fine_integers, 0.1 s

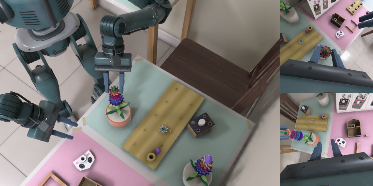R 549 -142 225, 34 50 -79, 63 -75 -21, 30. L 507 45 238, 44 -34 -83, -61 -79 0, 36. Camera 942 -131 1041, -41 26 -88, 56 83 -2
54929,-14161,22546,-25201,-8167,-7118,3038,50693,4509,23817,26907,-9160,8092,3566

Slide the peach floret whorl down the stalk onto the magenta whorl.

54923,-14169,22549,-25200,-8166,-7120,3038,50698,4502,23370,26987,-9205,8026,3363
